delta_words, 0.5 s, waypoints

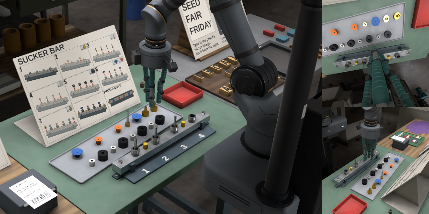R 20 906 1489, 0 100 -1, 16 1 99, 25. Camera 1046, 3 53 85, 100 -5 0

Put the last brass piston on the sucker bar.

R left 80 down 42 away 43 tipaway 0
